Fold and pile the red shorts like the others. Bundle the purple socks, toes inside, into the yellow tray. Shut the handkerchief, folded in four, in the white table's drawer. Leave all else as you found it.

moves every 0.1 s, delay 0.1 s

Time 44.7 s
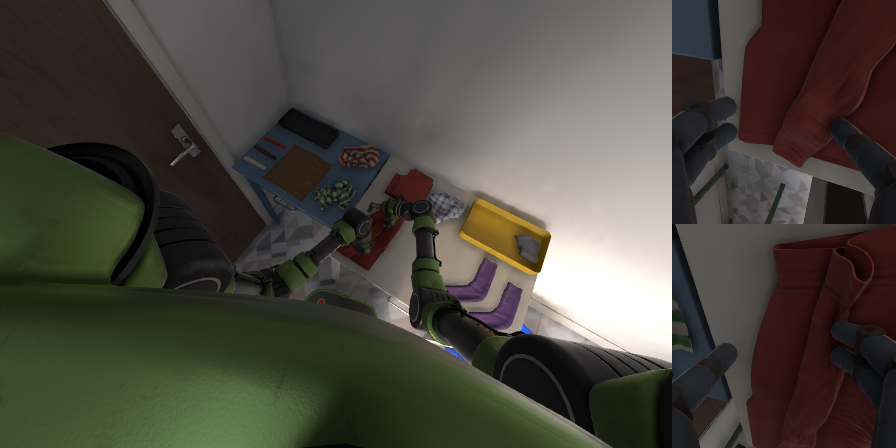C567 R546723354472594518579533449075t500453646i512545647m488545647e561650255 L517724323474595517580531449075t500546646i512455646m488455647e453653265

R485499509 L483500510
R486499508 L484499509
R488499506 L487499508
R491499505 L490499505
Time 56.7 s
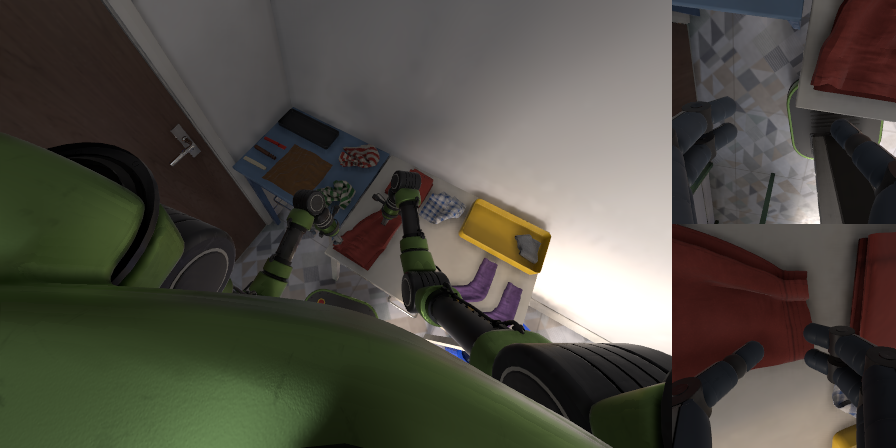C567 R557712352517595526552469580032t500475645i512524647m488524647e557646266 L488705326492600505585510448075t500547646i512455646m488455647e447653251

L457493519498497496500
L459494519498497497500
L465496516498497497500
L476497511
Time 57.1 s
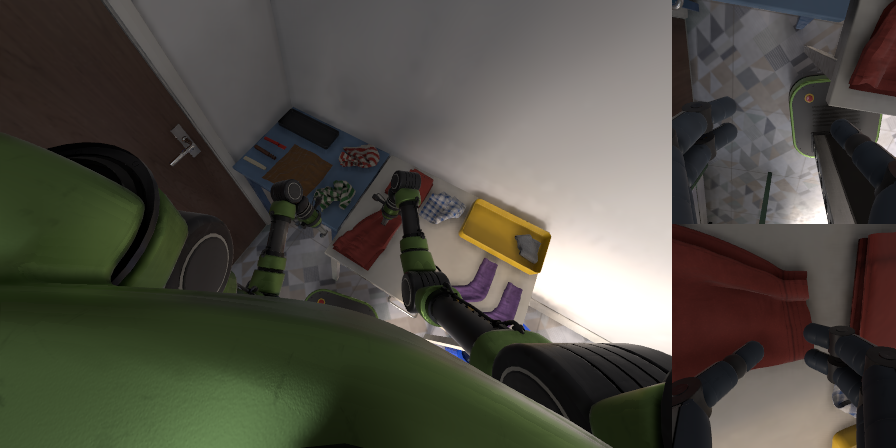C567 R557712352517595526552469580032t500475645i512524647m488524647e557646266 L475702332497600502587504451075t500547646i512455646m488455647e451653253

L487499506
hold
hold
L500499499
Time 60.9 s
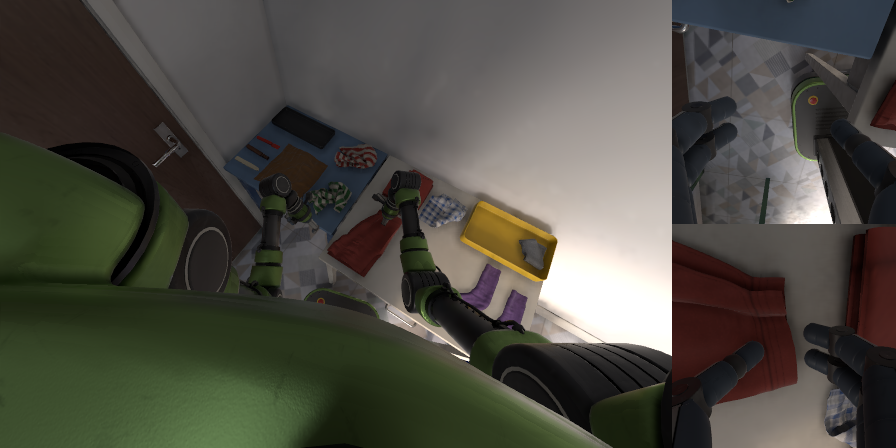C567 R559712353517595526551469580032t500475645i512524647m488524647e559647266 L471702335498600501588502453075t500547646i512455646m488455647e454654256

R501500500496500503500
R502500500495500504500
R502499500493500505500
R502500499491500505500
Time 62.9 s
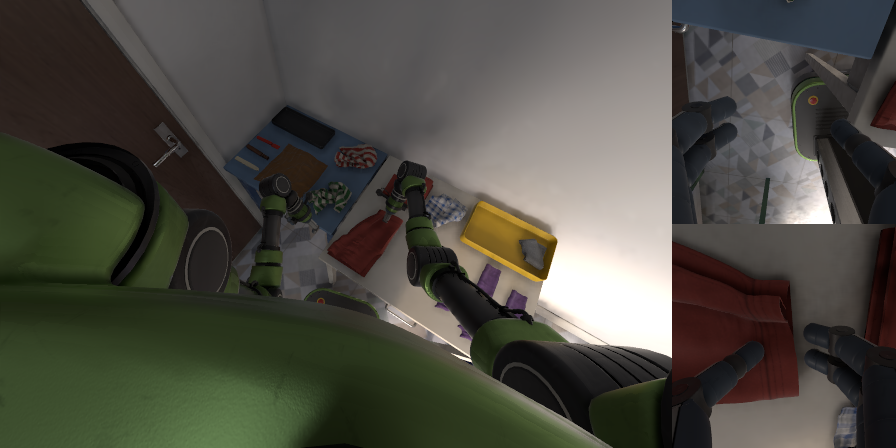C567 R559716355505600507553491584032t500475645i512524647m488524647e562639281 L471702335498600501588502453075t500547646i512455646m488455647e454654256

R501510505495500503500
R501509503495499503500
R501508502495499504500
R501506500495500504500
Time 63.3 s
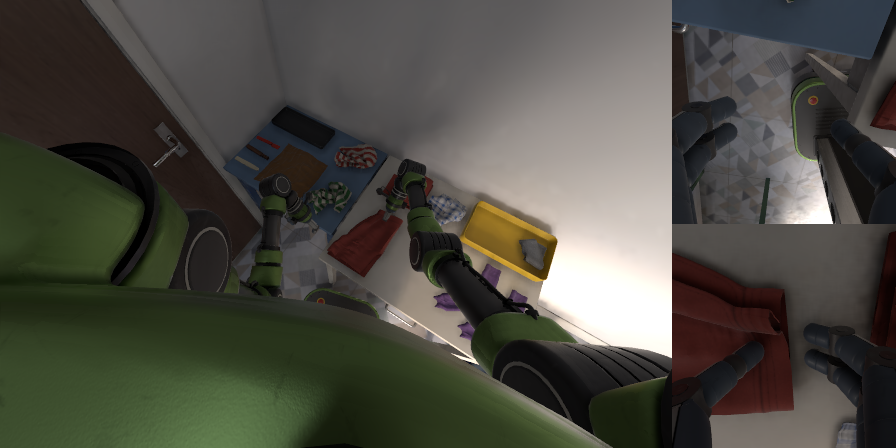C567 R560719357501600502553498585032t500475645i512524647m488524647e563634288 L470702335498600501588502453075t500547646i512455646m488455647e454654256

R501505498495500504500
R501504496495500503500
R500504494495500503500
R500503492495500503500t500499501
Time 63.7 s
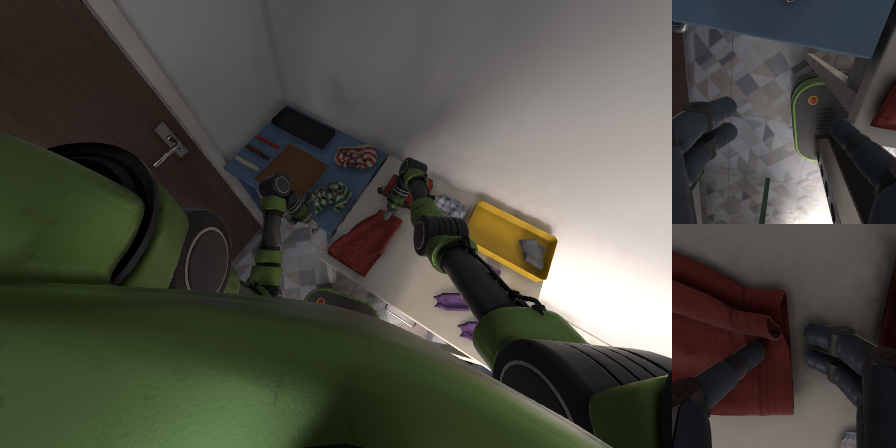C567 R560720357497600496553505585031t500476645i512524647m488524647e565627296 L471702335498600501588502453075t500547646i512455646m488455647e454654256

R500502490496501503500
R501501489496501502500t500497502
R500501489497501502500
R500502491497500502500t500497501
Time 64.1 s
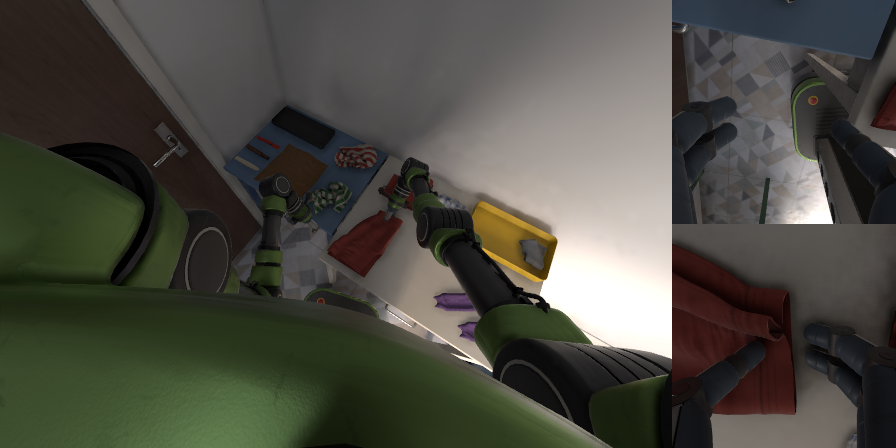C567 R560720355494599492553510584031t500476646i512524647m488524647e566623300 L471702335498600501588502453075t500547646i512455646m488455647e454654256

R500502493497500502500
hold
hold
hold
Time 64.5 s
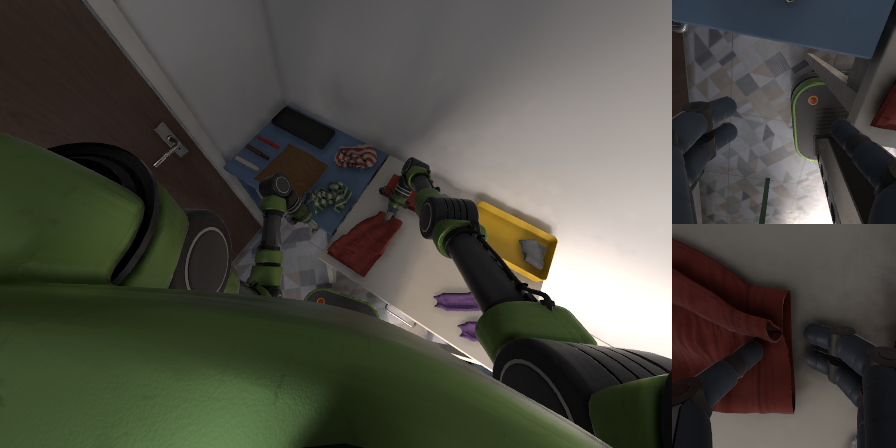C567 R560720355493599490553513584033t500474646i512524646m488524646e567618304 L471702335498600501588502453075t500547646i512455646m488455647e454654256

Rm500501501
hold
Ri500501501
hold
R499502493t500500499
R498502491498500501500
R497501489497500501500
R497501488497500502500
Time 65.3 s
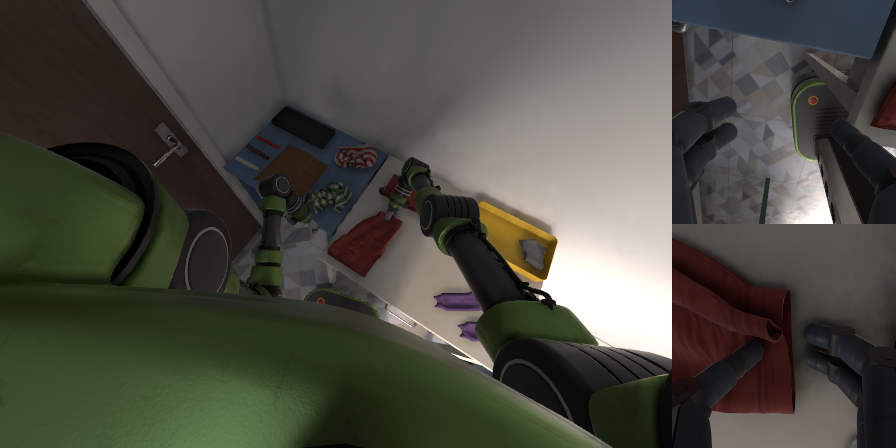C567 R560720355493599489553513584033t500474645i512524647m488524646e567617305 L471702335498600501588502453075t500547646i512455646m488455647e454654256

hold
R498502491498500501500
Rt500501500
hold
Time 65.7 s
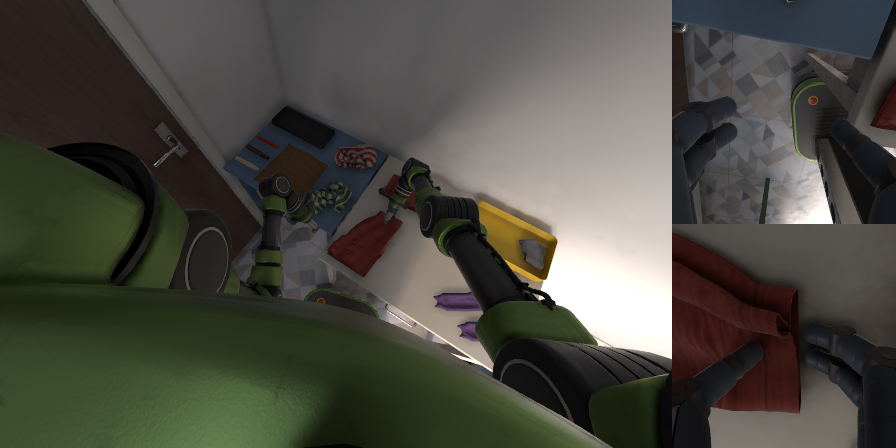C567 R559720353491599488553515583033t500474645i512525647m488525647e567617304 L471702335498600501588502453075t500547646i512455646m488455647e454654256

hold
hold
R500504496501500499500
R500504496504500497500m500499500
R501504496507500496500
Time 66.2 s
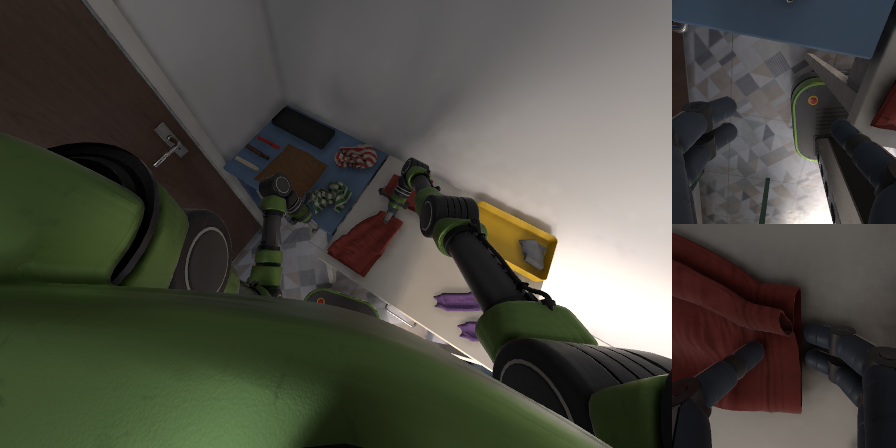C567 R559720354492599488553514583031t500475645i512523646m488524646e566617305 L471702335498600501588502453075t500547646i512455646m488455647e454654256

R501502494508500495500m500501501
Rm500502501
R501501496t500500501i500503501
Rt500499501m500502501
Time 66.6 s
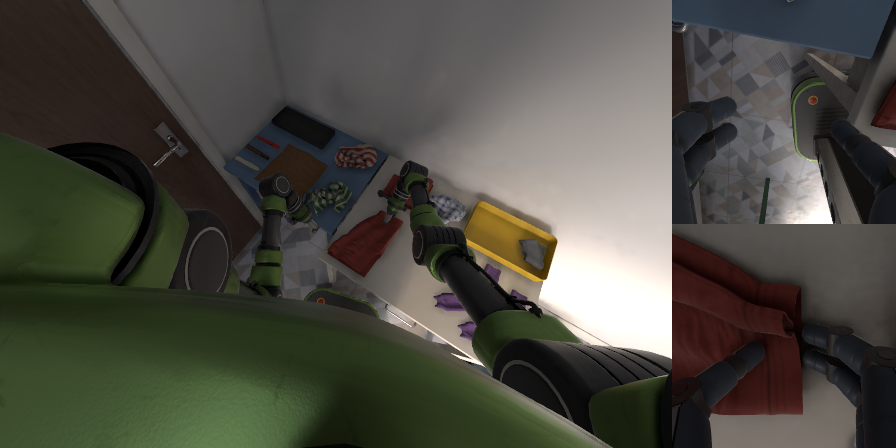C567 R560720353497600496554505584030t500476645i512523647m488523647e565631292 L471702335499600501588502453075t500547646i512455646m488455647e454654257

hold
Ri500502500m500501500
hold
R500502497t500505500i500495500m500494500
R499502496m500495500
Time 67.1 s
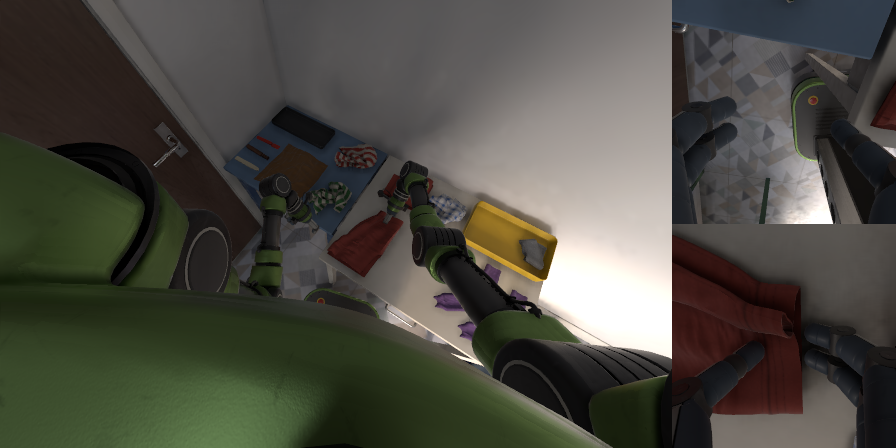C567 R560720353497600496554505584032t500476645i512525647m488524647e564632291 L471702335498600501588502453075t500547646i512455646m488455647e454654256

R499502495500500500500t500505500i500494500m500494500
R498502494t500505500i500494500m500494500
R498502494500500500500t500505500i500494500m500494500
R498502494t500505500i500494499m500494499
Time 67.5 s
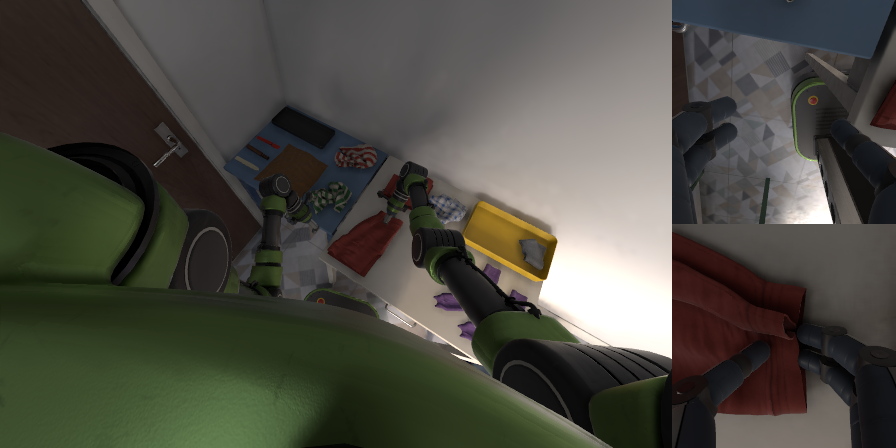C567 R559720352496600495554506584020t500481645i512518647m488517647e564632290 L471702335498600501588502453075t500547646i512455646m488455647e454654257

R498502494499500500500t500505500i500493499m500494499
R498502494t500505500m500494499
R498502494t500499500i500494499
R498502493499500501500i500493499m500493499
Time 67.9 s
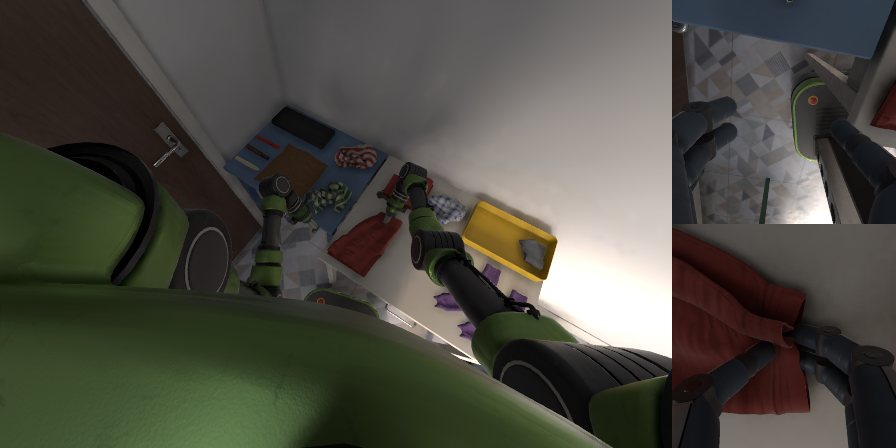C567 R558720351496600494554507584013t500485646i512515647m488514647e564633289 L471702335498600501588502453075t500547646i512455646m488455647e454654257

R498502493
Ri500493499m500493499
R499502496i500493499m500493499
Ri500493499m500493499
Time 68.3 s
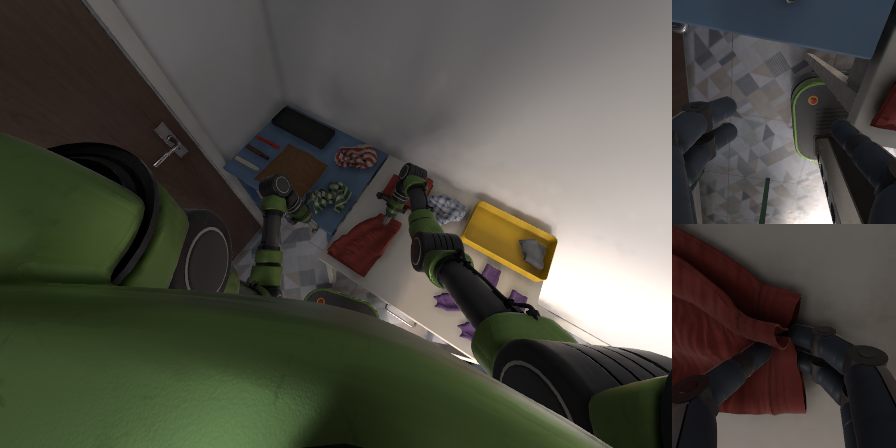C567 R558720350495600494554508584013t500481646i512511648m488511647e564634288 L471702335498600501588502453075t500547646i512455646m488455647e454654256

Rt500501500i500493499m500493499
Rt500501500i500492499m500492499
Rt500512496i500489495m500489495
Rt500525489i500480490m500481490
Rt500533482i500474485m500474485
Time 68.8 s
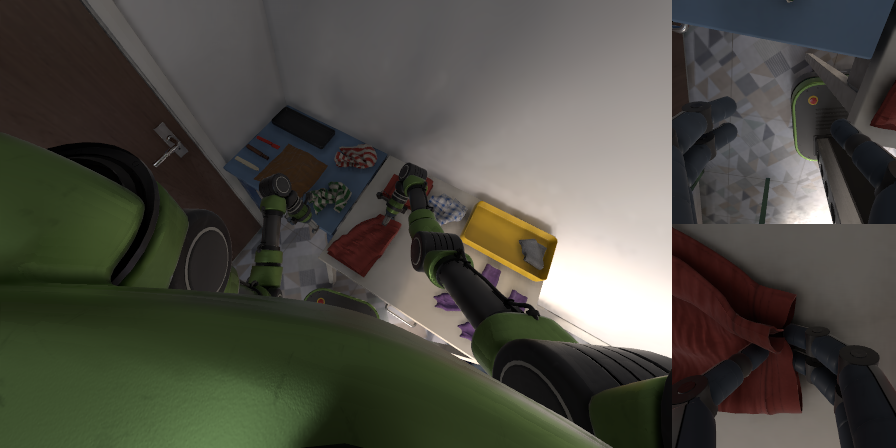C567 R558720350495600494554508584011t500480646i512508648m488507648e564634288 L471702335498600501588502453075t500547646i512455646m488455647e454654256

Rt500529484i500474485m500480488
Rt500526486
Rt500525487
hold
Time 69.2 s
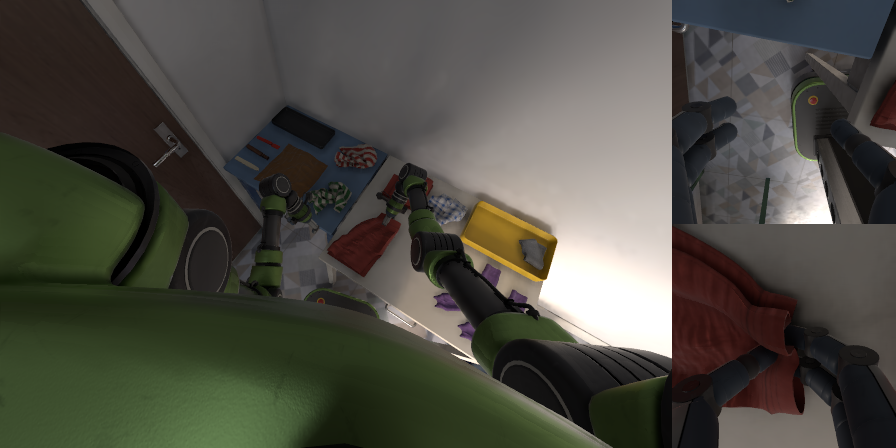C567 R558720350495600493554508584000t500487643i512506647m488501644e564634288 L471702335498600501588502453075t500547646i512455646m488455647e454654256

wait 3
R499500497502500498500
R499498496504500497500
R497494494508500495500
R496490493511500493500
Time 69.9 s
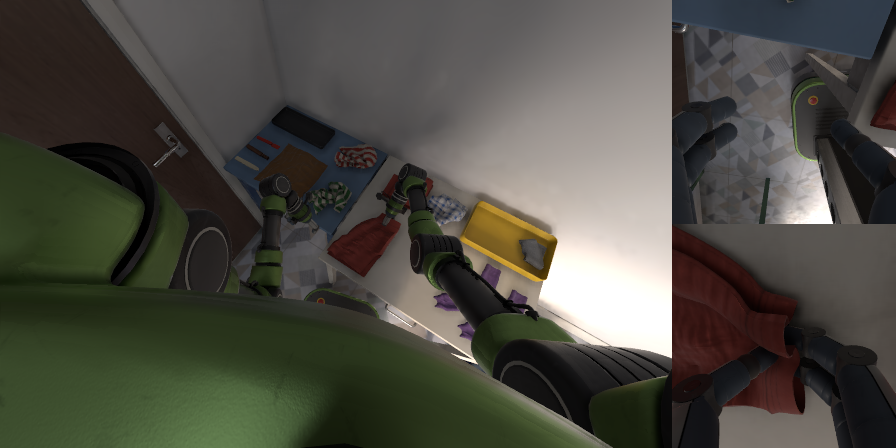C567 R557720350496600495554506584000t500488643i512504646m488501645e563635286 L471702335498600501588502453075t500547646i512455646m488455647e454654256

R495487491513500492500i500479488
R495486491513500491500
R495486490513500491500
R495486490513500491500
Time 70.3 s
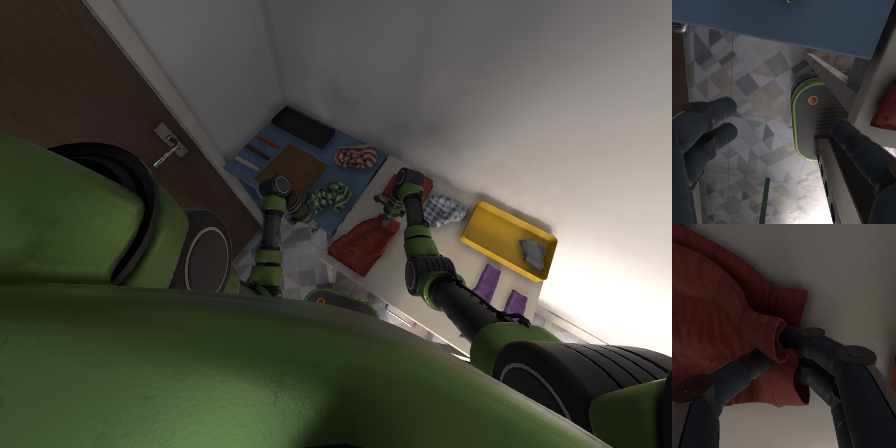C567 R556717348504600507554492584000t500488642i512503646m488501645e561643274 L470702335498600501588502453075t500547646i512455646m488455647e454654256

R494486489514500491500
R494486488514500491500
R493486488514500492500
R493486488513500492500
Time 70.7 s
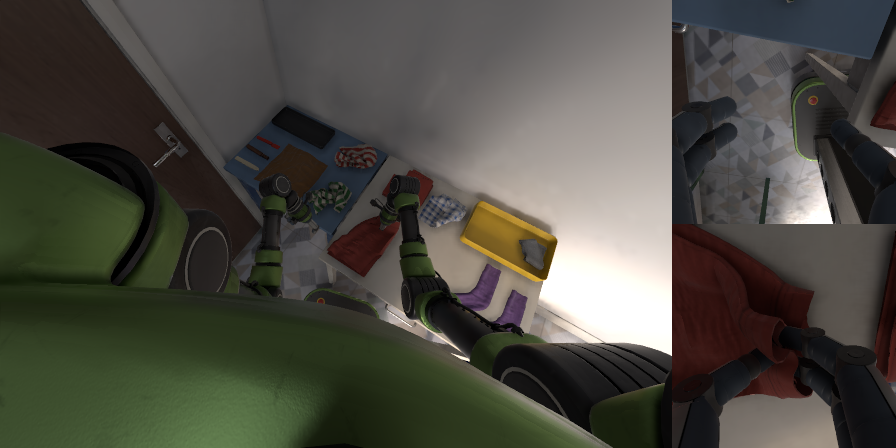C567 R555713345514597522552474582000t500488642i512503646m488501645e559649261 L471702335498600501588502453075t500547646i512455646m488455647e454654256

R493488489511500493500
R495491491508500494500
hold
hold
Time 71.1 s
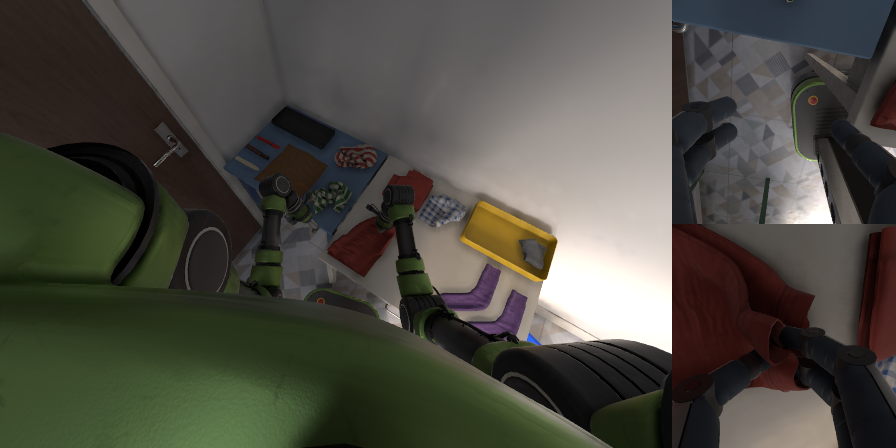C567 R553709343521592534549460577000t500489642i512503646m488501645e558651251 L471702335498600501588502453075t500547646i512455646m488455647e454654257

R500499499501500500500
R500499499
hold
hold
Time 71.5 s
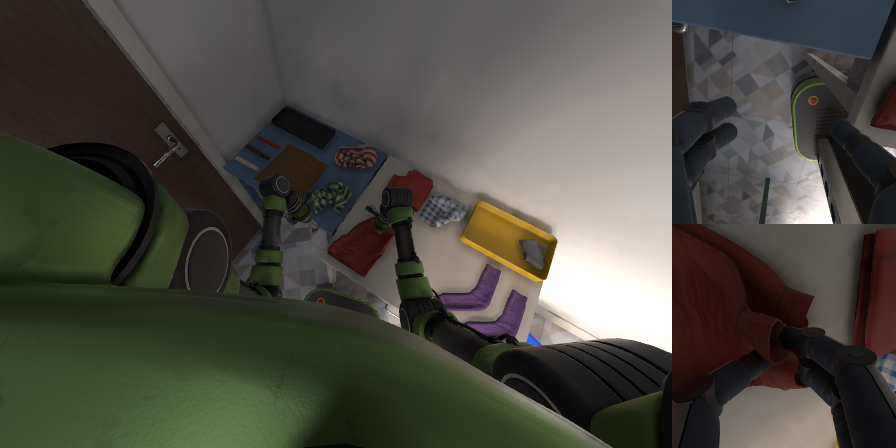C567 R553708342522591536549458577000t500489642i512503646m488501645e558652250 L471702335498600501588502453075t500547646i512455646m488455647e454654257

R499498497502500499500
R498496496503500498500
R496493494505500497500
R495491491506500496500
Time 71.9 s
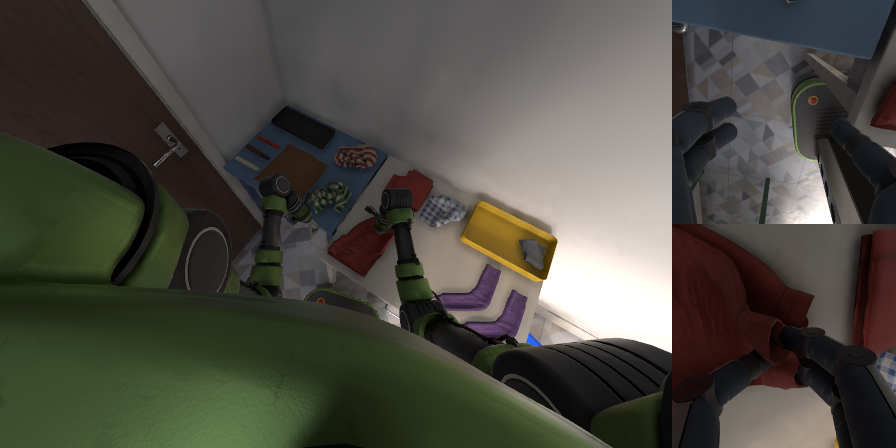C567 R553708342523590537548457576000t500489642i512503646m488501645e558652249 L471702335498600501588502453075t500547646i512455646m488455647e454654257

R493488488508500495500
R492486486509500494500
R491485484510500493500
R490484484511500493500
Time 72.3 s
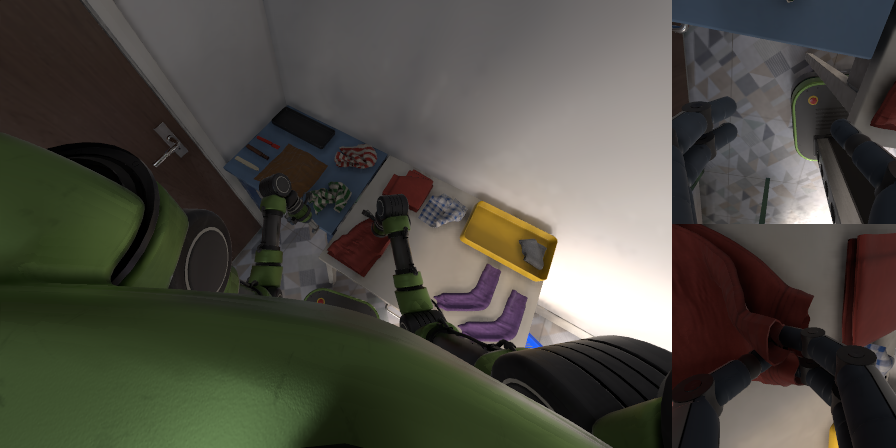C567 R550704338528585545546447572000t500489642i512503646m488501645e558653242 L471702335498600501588502453075t500547646i512455646m488455647e454654257

R490484483511500493500
R489484483511500494500
R489484482510501494500
R488484481509500494500
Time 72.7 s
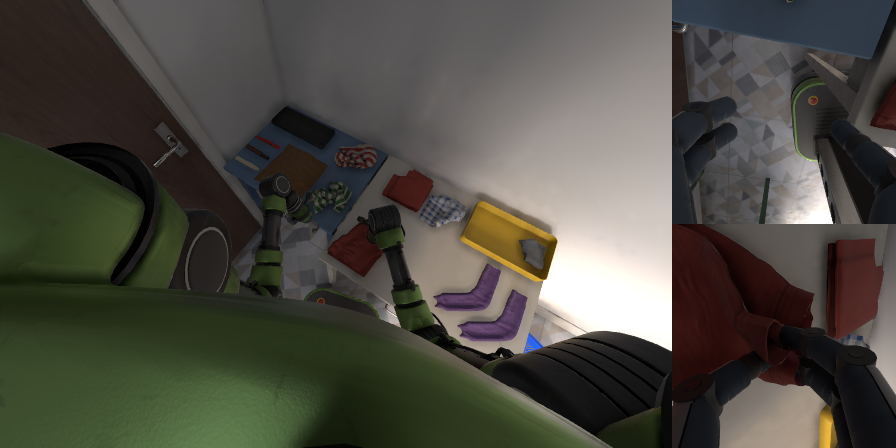C567 R547699334534577554541436565000t500489642i512504646m488501645e559654233 L471702335498600501588502453075t500547646i512455646m488455647e454654257

R488483480509500494500
R488483480508500495500
R487483479508500495500
R487483479507500495500
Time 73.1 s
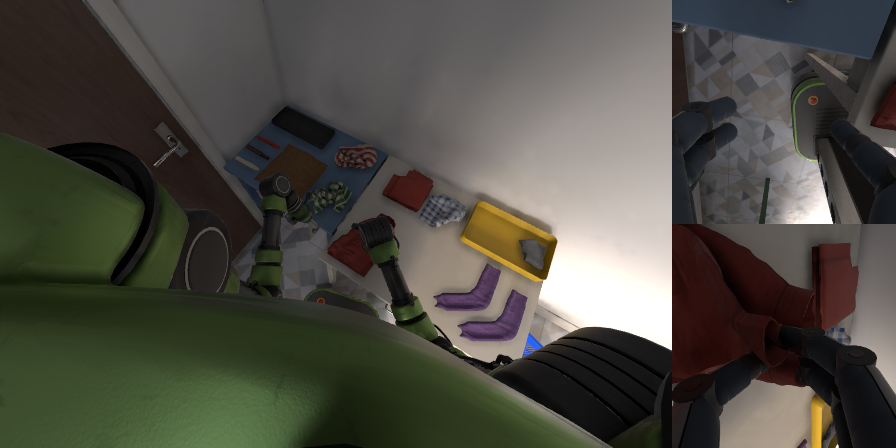C567 R544693328539569561537428558000t500489642i512504646m488501645e562654226 L471702335498600501588502453075t500547646i512455646m488455647e454654257

R487485479507500495500
R488486480506500496500
R490489484505500497500
R493491487504500498500
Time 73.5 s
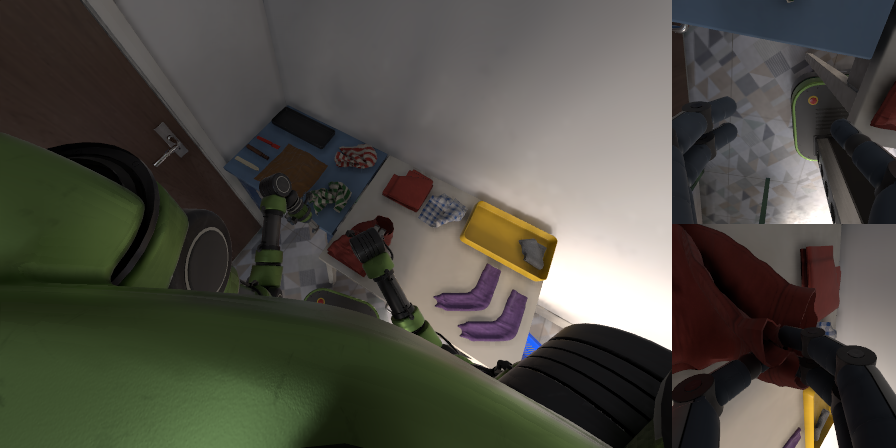C567 R540689322542563566534422553000t500489642i512504646m488501645e565653221 L471702335498600501588502453075t500547646i512455646m488455647e454654257

R496495492
hold
R499498498
hold
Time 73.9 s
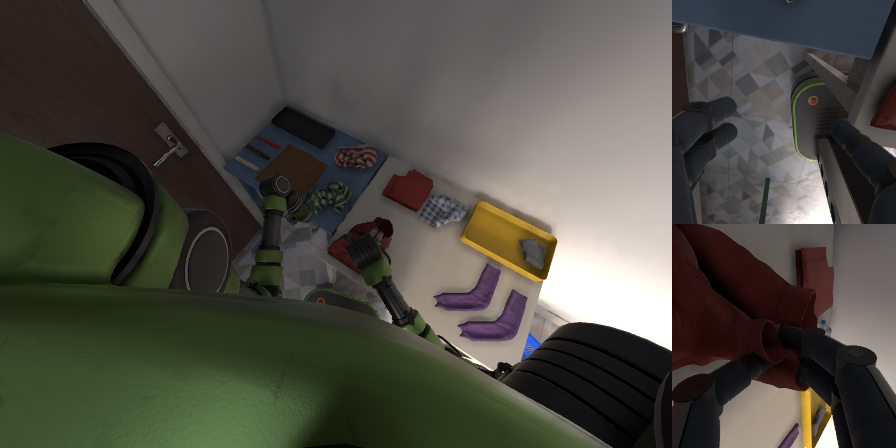C567 R538687320543560567533420551000t500489642i512504646m488501645e567653220 L471702335498600501588502453075t500547646i512455646m488455647e454654257

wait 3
R499501498
R498502496501500499500
R497504494502500499500
R495505492
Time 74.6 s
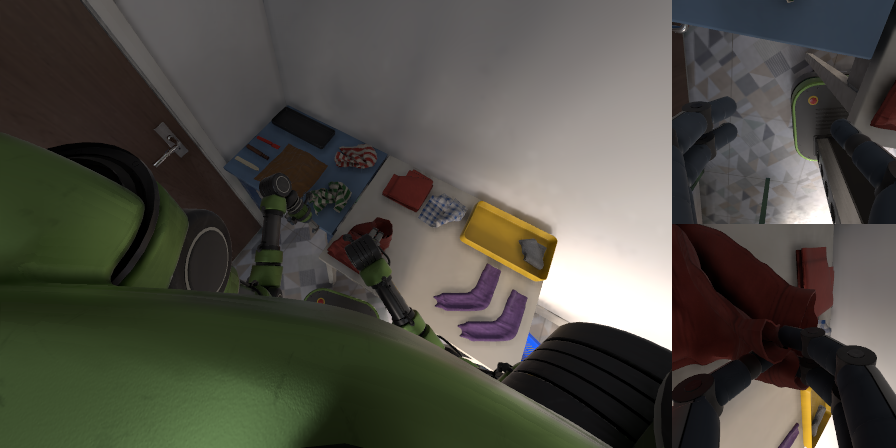C567 R538687319543560568532420550000t500489642i512504646m488501645e567653220 L471702335498600501588502453075t500547646i512455646m488455647e454654257

R494507490503500499500
R493509489503500498500
R492511487503500498500
R491513487503500498500
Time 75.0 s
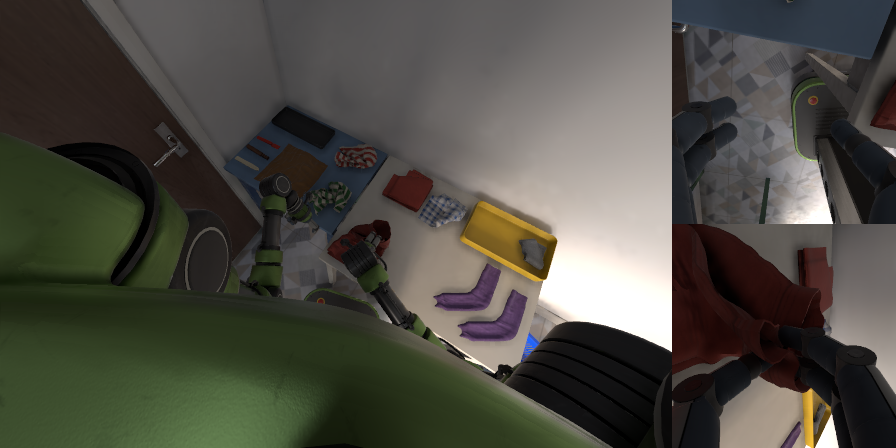C567 R536690317544557569531418548000t500489642i512504646m488501645e569652218 L471702335498600501588502453075t500547646i512455646m488455647e454654257

R490514485503500498500
R490514485504500498500
R490514484504500497500
R490514485504500498500
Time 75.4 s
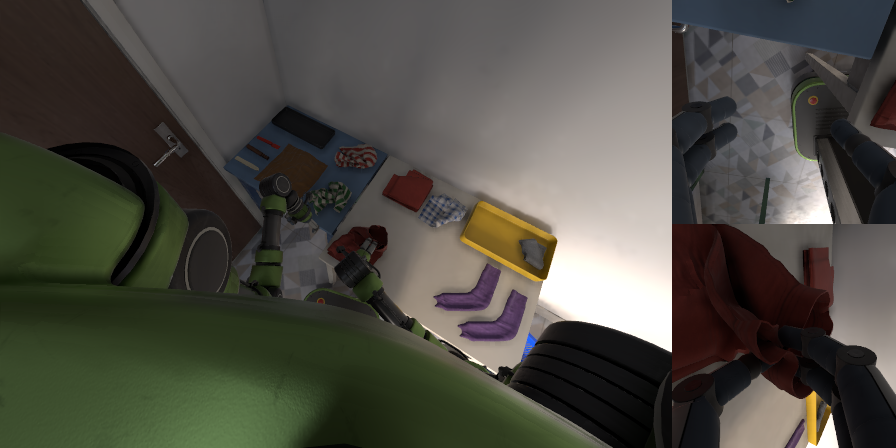C567 R533694312545554571529416545000t500489642i512504646m488501645e572652218 L471702335498600501588502453075t500547646i512455646m488455647e454654257

R490515485504500498500
R490515485504500498500
R490515485
R490516484502500498500
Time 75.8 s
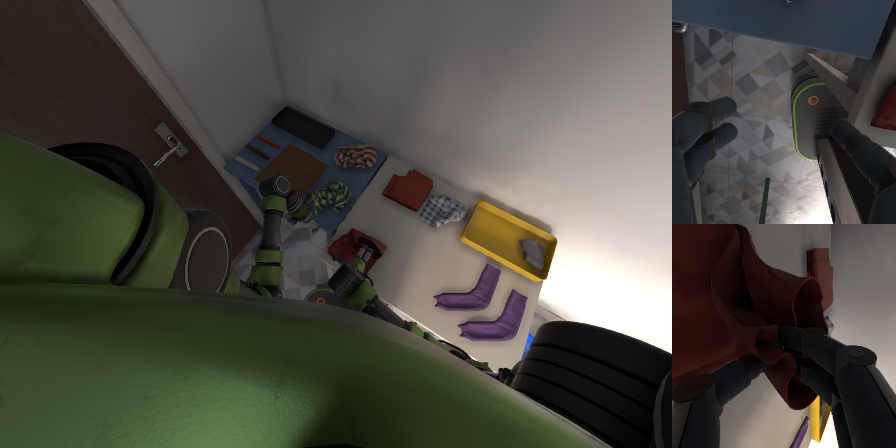C567 R530699308547549573527413541000t500489642i512504646m488501645e574652218 L471702335498600501588502453075t500547646i512455646m488455647e454654257

R490516484502500499500
R490516484502500499500
R490517484502500499500
R490517485
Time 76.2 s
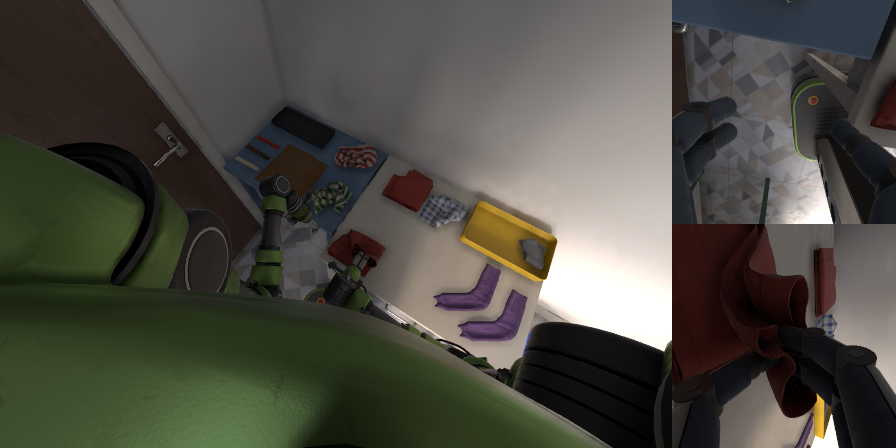C567 R527704303548547575525412539000t500489642i512504646m488501645e576652220 L471702335498600501588502453075t500547646i512455646m488455647e454654257

R490518485502500499500
R490518485502500499500
R490518484
R490517485501500499500
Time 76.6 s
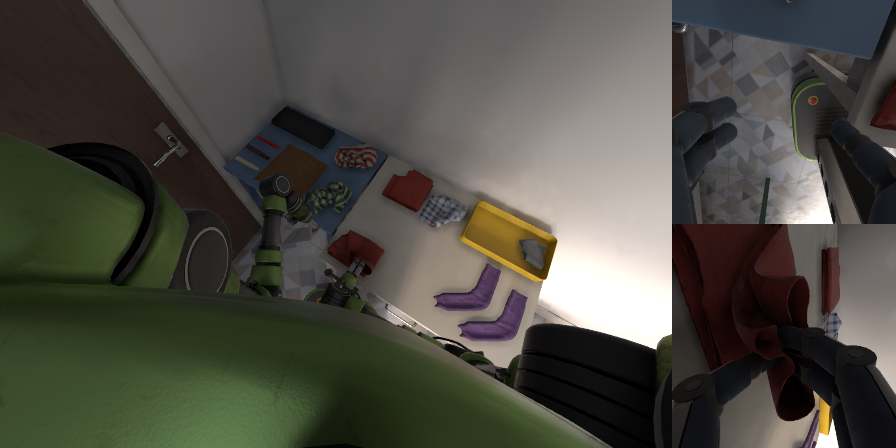C567 R524710299548544576524410537000t500489642i512504646m488501645e576652222 L471702335498600501588502453075t500547646i512455646m488455647e454654257

R492515487501500499500
R493513489
R495510491
R496507493501500500500
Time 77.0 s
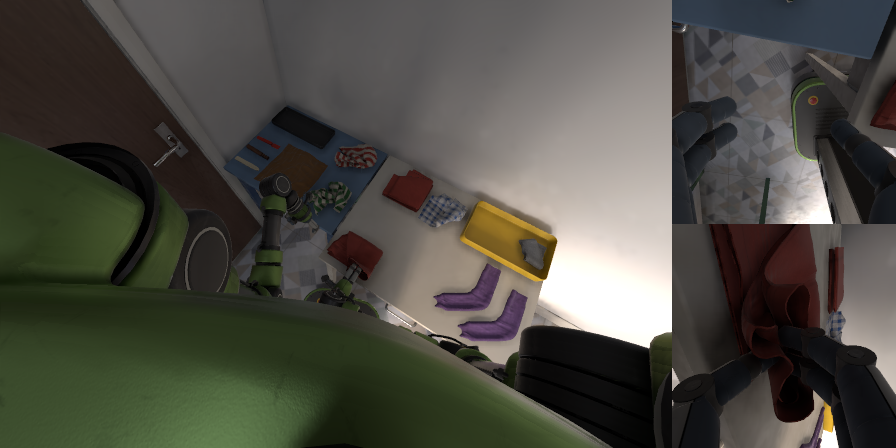C567 R521714295549543576523410536000t500489642i512504646m488501645e574652224 L471702335498600501588502453075t500547646i512455646m488455647e454654257

R498504495
hold
hold
hold
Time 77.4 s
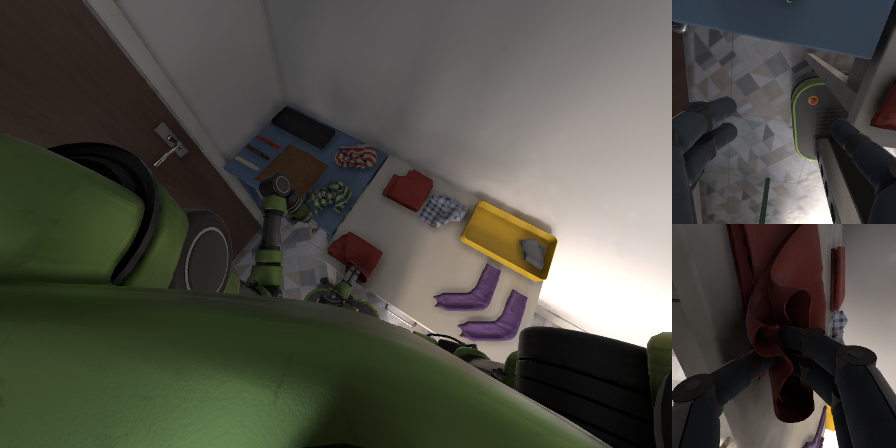C567 R521716293549542576523409535000t500489642i512504646m488501645e574653225 L471702335498600501588502453075t500547646i512455646m488455647e454654257

R499500499
R498500498
R497500496
R497500494
R496500493
R496500492
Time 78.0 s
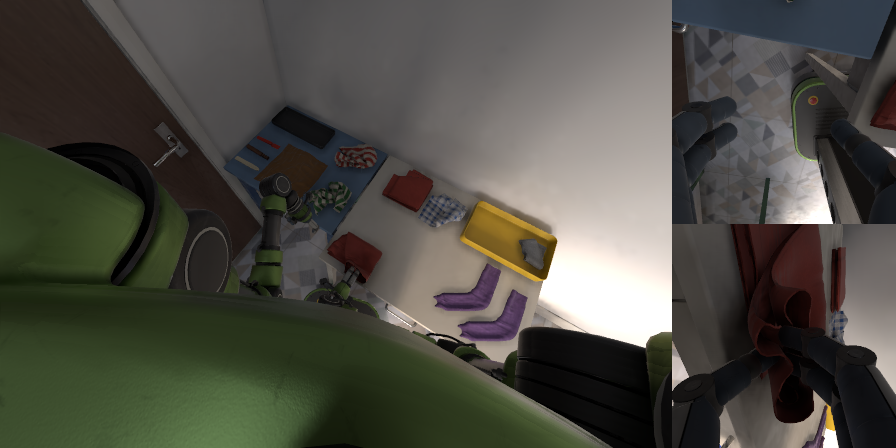C567 R520716293549542576523409535000t500489642i512504646m488501645e574653225 L471702335498600501588502453075t500547646i512455646m488455647e454654257

R496500493
hold
R499500497
hold
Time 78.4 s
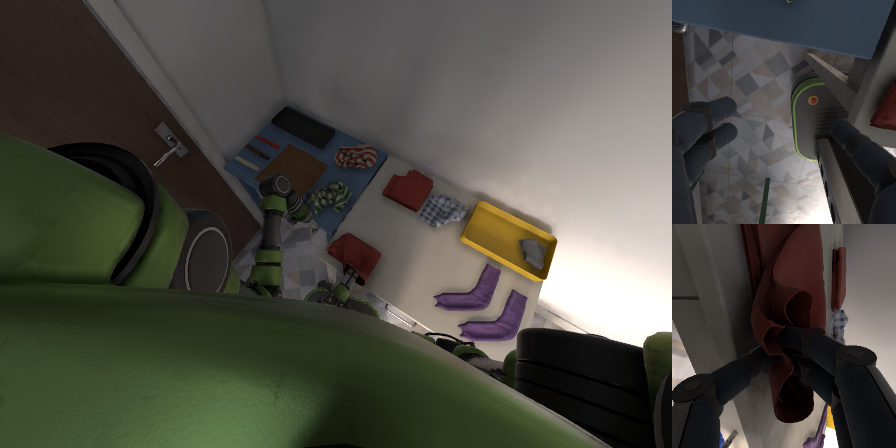C567 R519716291549542576523409535000t500489642i512504646m488501645e574653226 L471702335498600501588502453075t500547646i512455646m488455647e454654257

hold
R500500499
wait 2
R500499499
Rt500516492i500487492m500489493
R500498499t500502499i500503498m500506499
R499498498t500491503i500515501m500517502
R499498498t500489504i500516501m500519502
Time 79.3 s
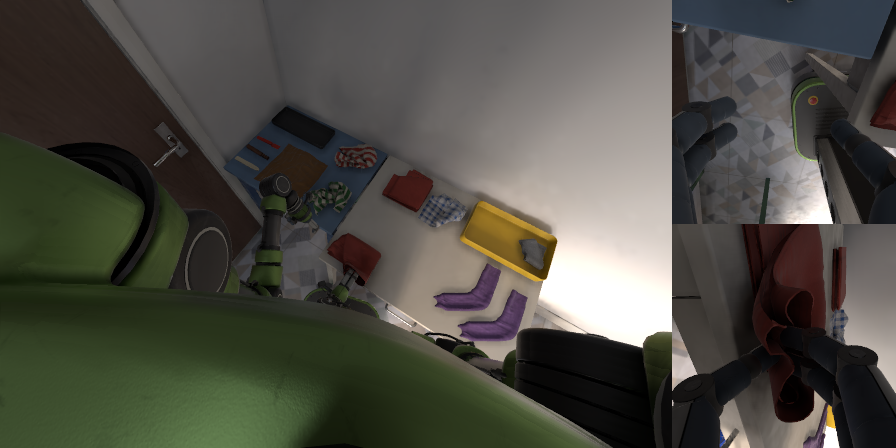C567 R519716290549542576523409535000t500489642i512505646m488503645e574653226 L471702335498600501588502453075t500547646i512455646m488455647e454654257

R499498497t500488504i500515501m500515502
R498498497t500495501i500506500m500507500
R498499496499500501500t500499500m500501500
R496499494497500501500i500499500
